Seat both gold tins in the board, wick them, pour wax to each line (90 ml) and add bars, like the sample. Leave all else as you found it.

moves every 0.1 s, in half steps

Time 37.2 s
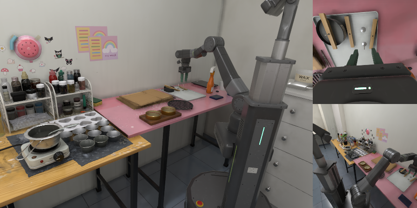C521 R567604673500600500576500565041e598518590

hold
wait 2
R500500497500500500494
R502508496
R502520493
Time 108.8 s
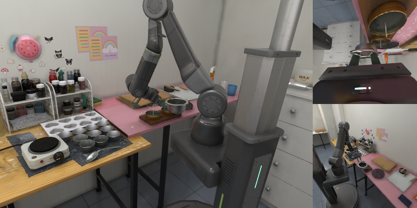C521 R518599511567563538446506584031e504477467

hold
hold
hold
hold
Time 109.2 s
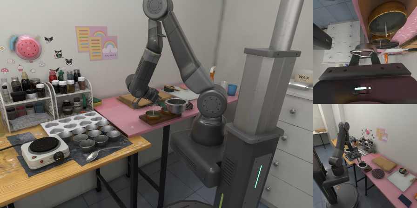C521 R518599511567563538446506584031e504477467

hold
hold
hold
hold
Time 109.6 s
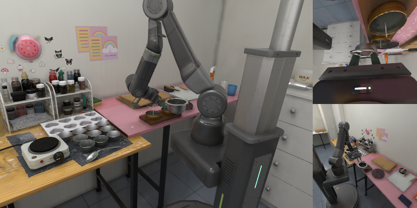C521 R518599511567563538446506584031e504477467

hold
hold
hold
hold
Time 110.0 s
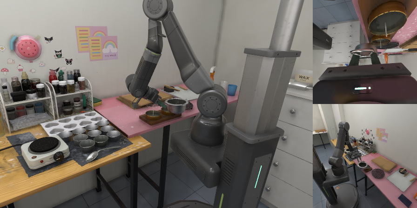C521 R518599511567563538446506584031e504477467

hold
hold
hold
hold
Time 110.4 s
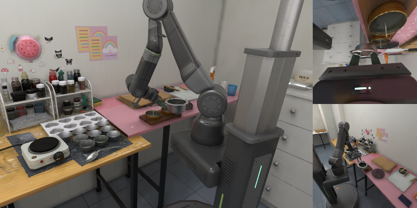C521 R518599511567563538446506584031e504477467

hold
hold
hold
hold
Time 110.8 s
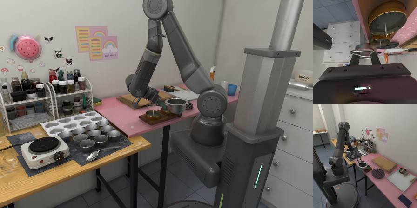C521 R518599511567563538446506584031e504477467

hold
hold
hold
hold
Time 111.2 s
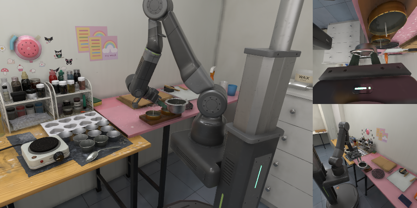C521 R518599511567563538446506584031e504477467

hold
hold
hold
hold
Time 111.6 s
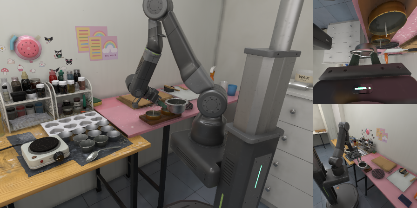C521 R518599511567563538446506584031e504477467

hold
hold
hold
hold
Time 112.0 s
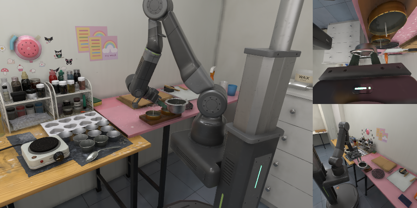C521 R518599511567563538446506584031e504477467

hold
hold
hold
hold
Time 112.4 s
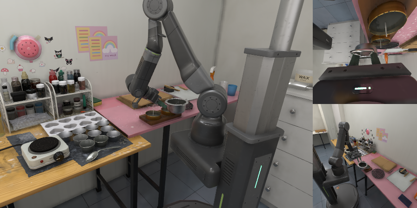C521 R518599511567563538446506584031e504477467

hold
hold
hold
hold
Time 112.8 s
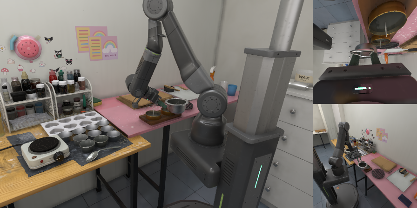C521 R518599511567563538446506584031e504477467

hold
hold
hold
hold
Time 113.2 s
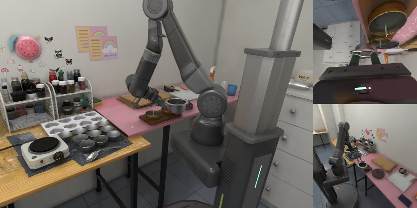C521 R518599511567563538446506584031e504477467

hold
hold
hold
hold
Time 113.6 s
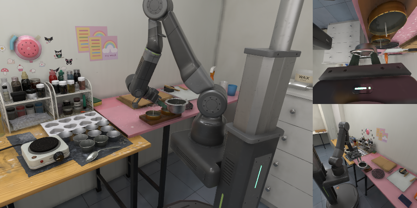C521 R518599511567563538446506584031e504477467

hold
hold
hold
hold
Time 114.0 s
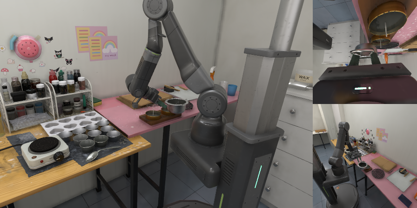C521 R518599511567563538446506584031e504477467

hold
hold
hold
hold
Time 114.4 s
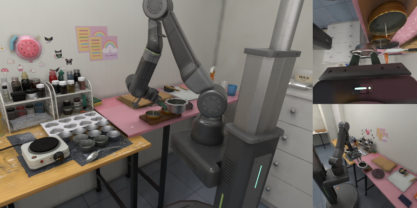C521 R518599511567563538446506584031e504477467

hold
hold
hold
hold
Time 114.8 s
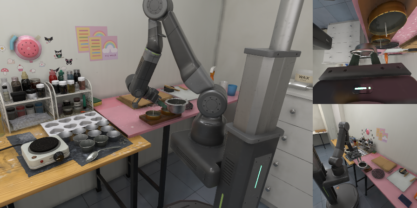C521 R518599511567563538446506584031e504477467

hold
hold
R500498500498500498500
R500498502497500497500
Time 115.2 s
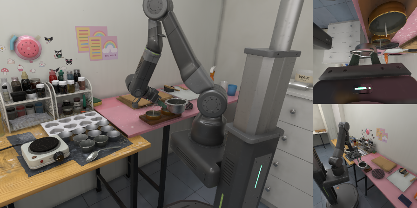C521 R518599511568563537446508584031e504477467

R499498504495500495500
R499498506490500494500
R497496507485500489500
R499494506478500484500
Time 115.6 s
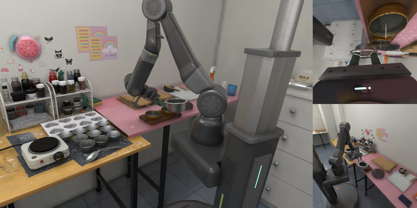C521 R517599512572562532447519583031e504478469

R497492505474500483500
R499492504474500483500
R501492504475500481500
R501492504475498481500
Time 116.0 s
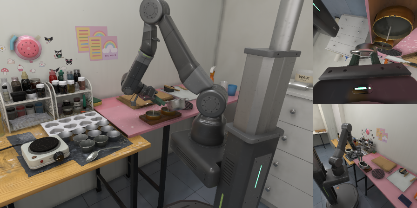C521 R517597513579558520451541577031e501481473

R500492502473500481500
R500492502474500483500
R499494504474500483500
R499494504476500483500
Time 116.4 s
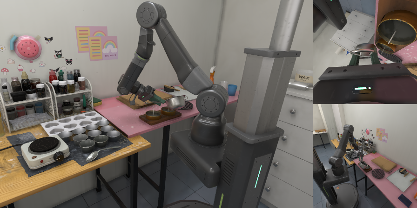C521 R516596514586550509457562566031e498486477

R499496504476500483500
R499496504478500483500
R499494504480500486500
R499492504483500488500
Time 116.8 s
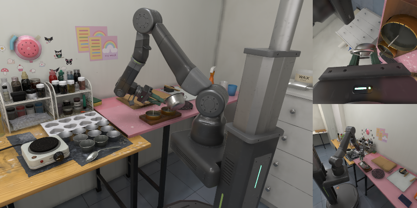C521 R515595515591542501465576555031e494491482

R501490504485500489500
R501492504488500492500
R501494504492500494500
R502494502495498495500
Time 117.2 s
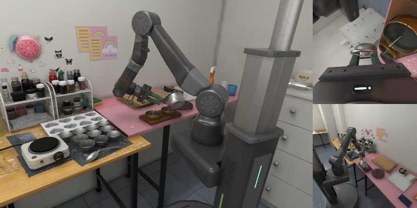C521 R515594516593536498469582548031e493493484

R502494500495498495500
R502494500495500495500
R500496502495500495500
R500496502495500495500
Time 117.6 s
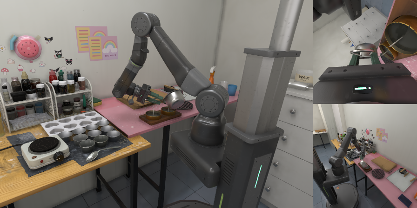C521 R515594516594534497471585544031e492495485

hold
hold
hold
hold
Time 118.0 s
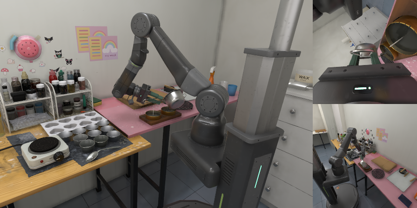C521 R515594516594533496472586544031e492495485

hold
hold
R503500497507500505500
R505504495514500509500
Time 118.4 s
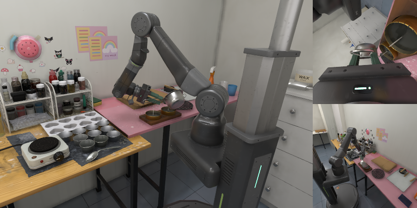C521 R515594516594535498470583546031e492495485

R506508492519500512500
R506510492523500513500
R506508492526500517500
R508504492528500516500
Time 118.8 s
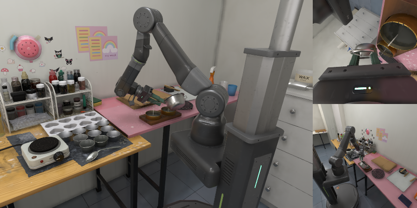C521 R516596515589545505461570560031e495490481

R508500490529500518500
R508498488529500518500
R509498488529500518500
R511498487526502517500
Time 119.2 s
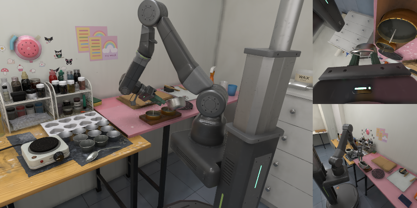C521 R517596513583554514454553571031e499484475

R509498488526502515500
R508500490526500515500
R506502492524500515500
R503504497522500514500
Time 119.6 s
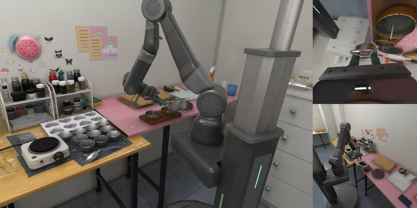C521 R518597510575561525449530580031e503479470

R504504499521500512500
R502506500521500512500
R502506500519500512500
R502506500517500511500
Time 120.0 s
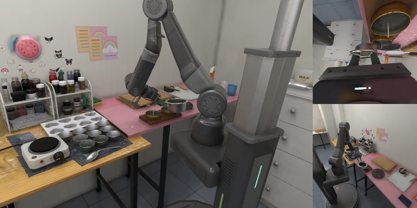C521 R518598510570563534447514583031e504478468

R502504502514500507500
R502504500510500506500
R500502500
hold
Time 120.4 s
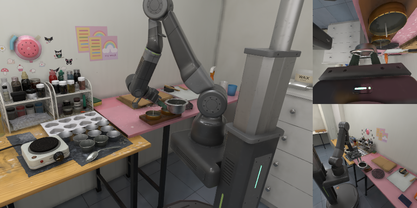C521 R518599511567564538446507584031e504477467

R502498502502500500500
hold
hold
hold
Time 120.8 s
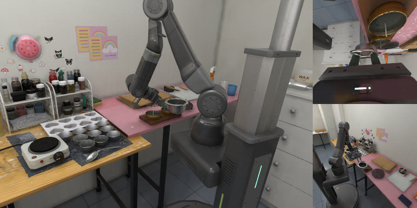C521 R518599511567564538446506584031e504477467

hold
hold
hold
hold
